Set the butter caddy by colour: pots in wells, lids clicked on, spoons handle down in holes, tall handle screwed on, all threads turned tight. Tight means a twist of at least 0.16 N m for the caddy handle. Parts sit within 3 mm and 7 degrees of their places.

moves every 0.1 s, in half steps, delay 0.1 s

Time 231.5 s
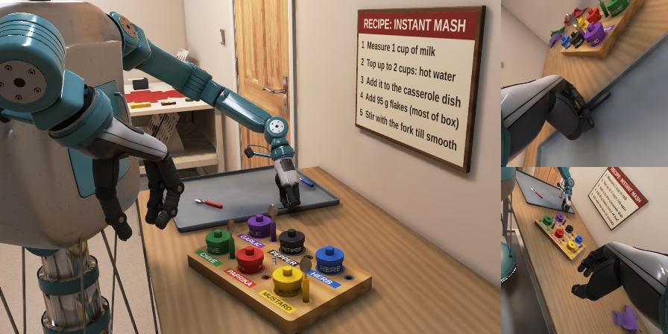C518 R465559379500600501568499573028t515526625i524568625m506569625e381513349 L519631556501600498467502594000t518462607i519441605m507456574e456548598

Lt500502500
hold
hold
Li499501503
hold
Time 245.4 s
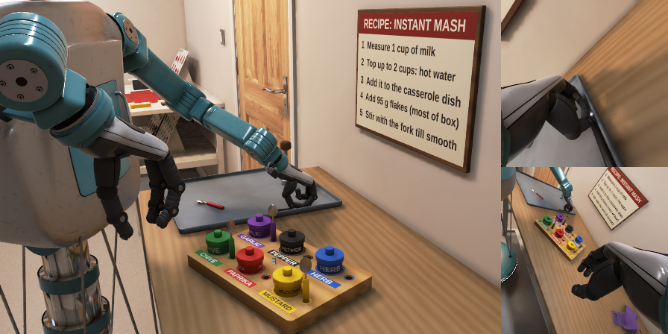C518 R466559379500600501568500573028t515526625i524568625m506569625e381513349 L528633557500600501406501465000t517460606i519449608m506456567e450560592

L500506500t501494497m500500497
L499506502i501506496m500499498
L497506505m500499498
L495504509
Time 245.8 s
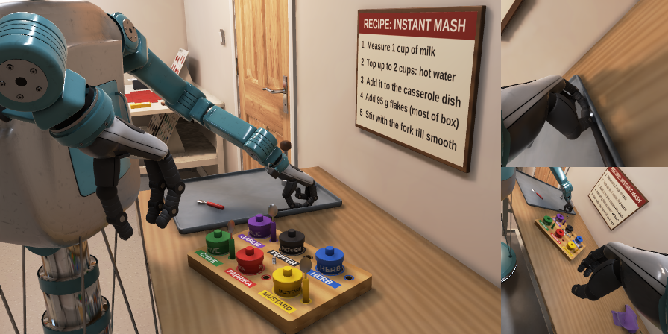C518 R466559379500600501568500573028t515526625i524568625m506569625e381513349 L528633557500600501406501465000t518459605i522450607m506455564e450560592

L495504511i498505497
L492504516
L489504521
L487504525
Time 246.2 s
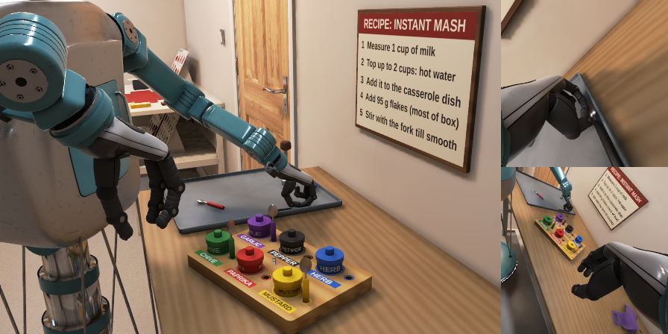C518 R466559379500600501568500573028t515526625i524568625m506569625e381513349 L527633561500600501406501465000t517459605i519450607m506455563e449559594

L492502525
L492500525
L489500526
L490500524
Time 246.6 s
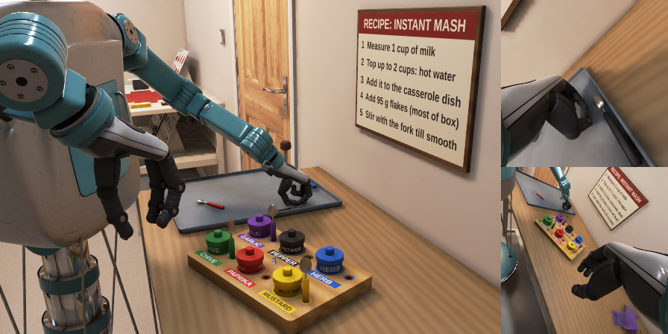C518 R466559379500600501568500573028t515526625i524568625m506569625e381513349 L525633565500600501406501465000t517459605i519450608m506455563e447556597

L491500522
L494500517t501499500i500502499m500499499
L496500512t501500500i500501499m500500501
L499500506m500501503
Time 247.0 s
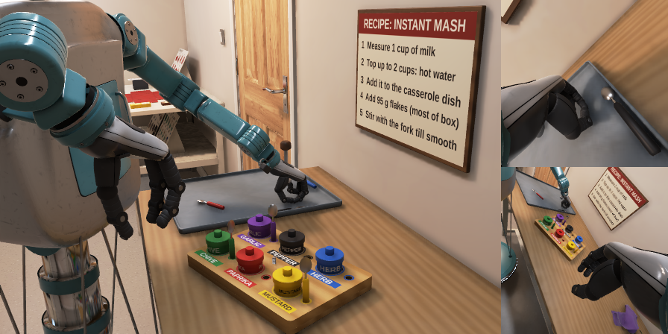C518 R466559379500600501568500573028t515526625i524568625m506569625e381513349 L523633570500600501406501465000t517460606i519449608m506454562e445554599

Lm500501504
Lm500501504
hold
L501496498
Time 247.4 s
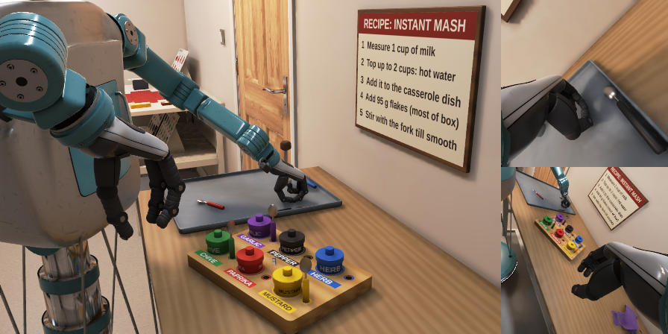C518 R466559379500600501568500573028t515526625i524568625m506569625e381513349 L523633570500600501406501465000t517460606i519449608m506456567e445554599

L501474494i501501499
L505452485
L509454469
L514466454e522504488
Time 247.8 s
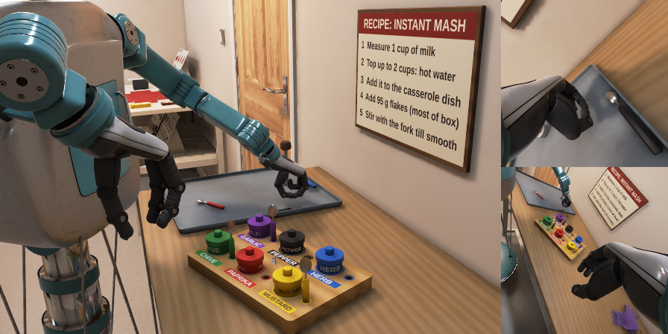C518 R466559380500600501568500573028t515526625i524568625m506569625e381513349 L524627568501600501406501465000t517460606i520449607m506456567e446552600

L518476442
L520482443
L512490463
hold
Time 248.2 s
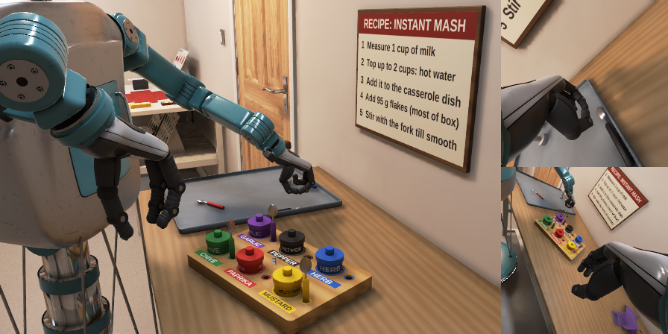C518 R466559379500600501568500573028t515526625i524568625m506569625e381513349 L527622556500600501406501465000t517460606i520449607m506456568e451556595

hold
L500500500
hold
Lt510495501i499493506m500501506
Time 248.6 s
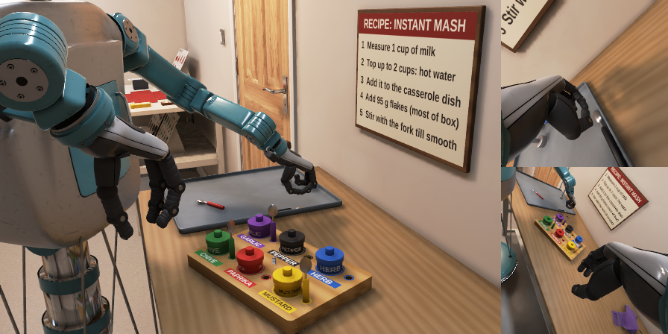C518 R466559379500600501568500573028t515526625i524568625m506569625e381513349 L528622556500600501406501465000t517460606i520449607m506456568e451556595

Lt531482499i497458514m498494533
Lt542468490i500428503m497454556
Lt534457477i507424483m496399532
Lt512455469i508456481m500400498
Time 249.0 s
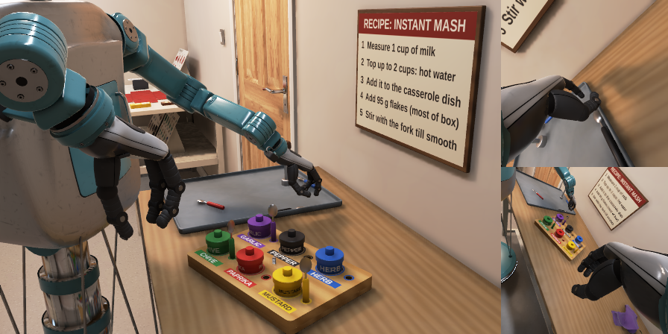C518 R466559379500600501568500573028t515526625i524568625m506569625e381513349 L528622556500600501406501465023t561430598i520377614m500408627e451556595

Lt496466476i506483487m504444481
Lt490480485m502487490
Lt495496498i498507506m501503502
Lt497514510i491536523m499543518
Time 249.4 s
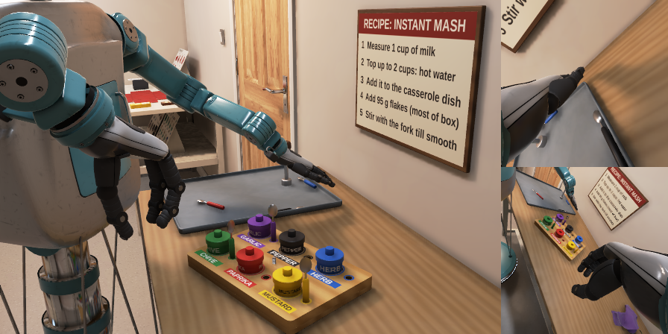C518 R466559379500600501568500573028t515526625i524568625m506569625e381513349 L528622556500600501406501465024t558397574i525362604m504354609e451556595

Lt491530515i491568525m500587501
Lt478541509i495577513m502591464
Lt470543496i499551501m503554454
Lt477530494i501523497
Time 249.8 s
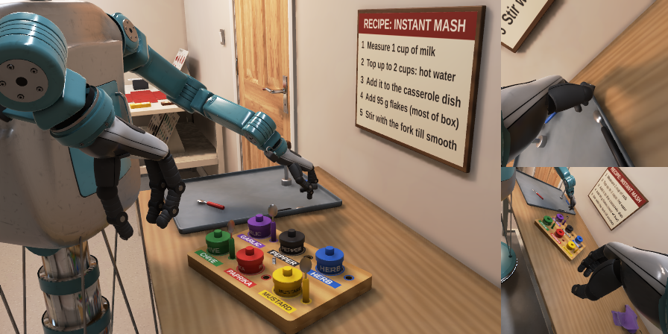C518 R466559379500600501568500573028t515526625i524568625m506569625e381513349 L528622556500600501406501465000t536438586i516442627m506454587e451556595

Lt487515497i500505499
Lt493506498i501504499m500501494
L500502500t497502498m500500495
L498516499497500501500t498502499m500500496
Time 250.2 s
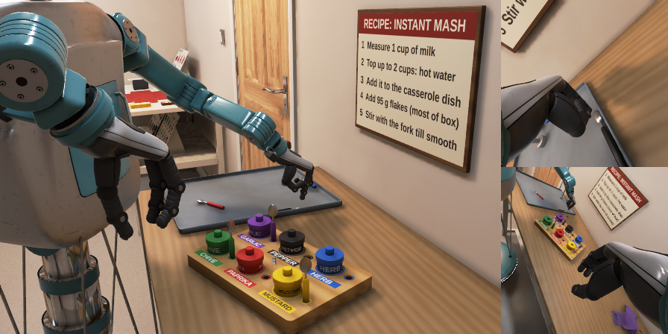C518 R466559379500600501568500573028t515526625i524568625m506569625e381513349 L528622556500600501406501465000t522454581i517449625m506457576e451556595

L497528496t499501499i500503499
L497526496
L498518499500498500500
L500514500
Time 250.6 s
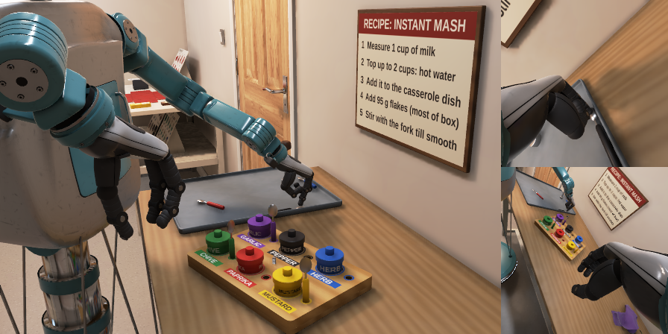C518 R466559379500600501568500573028t515526625i524568625m506569625e381513349 L527627556500600500406500465000t521455581i517452625m506456574e451558594

L500510500
L500506500
hold
hold
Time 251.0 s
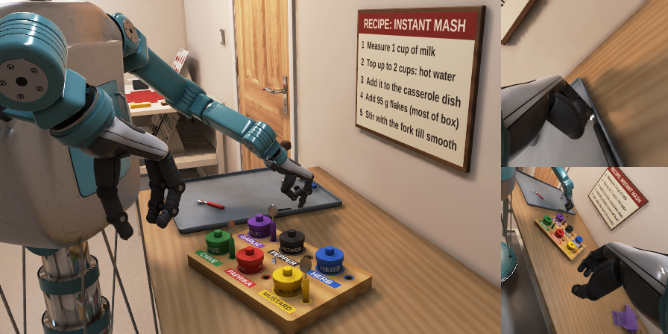C518 R466559379500600501568500573028t515526625i524568625m506569625e381513349 L527628556500600499406500465000t521455580i517452624m506456574e450559593

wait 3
Li500499500
hold
Li500501500
Li500500501
hold
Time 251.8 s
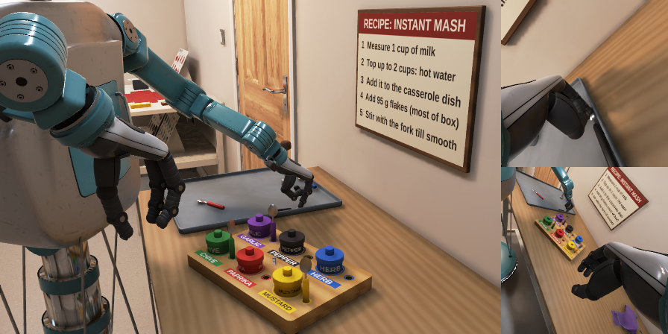C518 R466559379500600501568500573028t515526625i524568625m506569625e381513349 L527628556500600499406500465000t521455580i517452624m506456574e450559593

hold
hold
hold
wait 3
Li499498501
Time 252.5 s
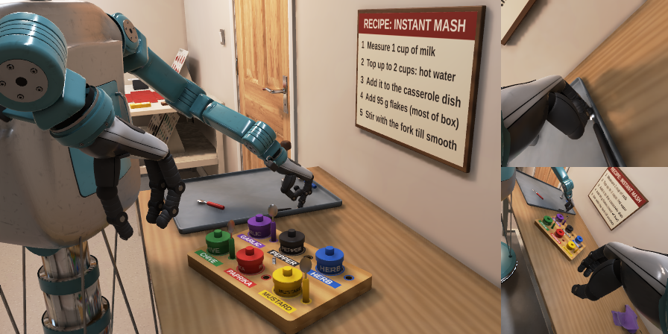C518 R466559379500600501568500573028t515526625i524568625m506569625e381513349 L527628556500600500406500465000t521456580i517453624m506456574e450559593

hold
hold
Li500499500
hold
Li499498501
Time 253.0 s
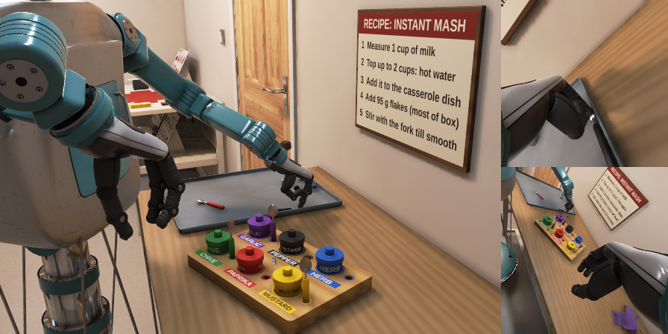C518 R466559379500600501568500573028t515526625i524568625m506569625e381513349 L527628555500600499406500465000t521456580i517452624m506456574e450559593

Li499496501
L499502502i499497501
L498502504
L497504510i499496501
L495504513i499498501
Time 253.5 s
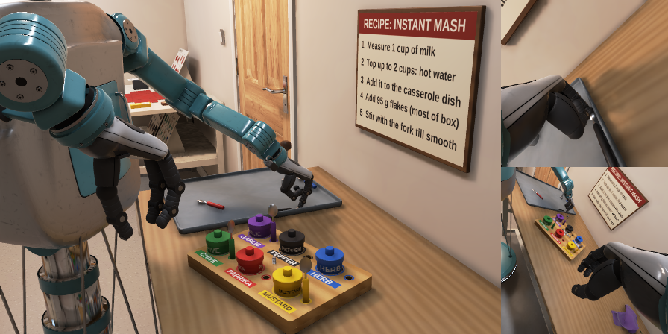C518 R466559379500600501568500573028t515526625i524568625m506569625e381513349 L527628556500600499406500465000t521456580i517451625m506456574e450558594

L493504519i499497501
L492502521
L490502524i500500499
L489502526i500501499
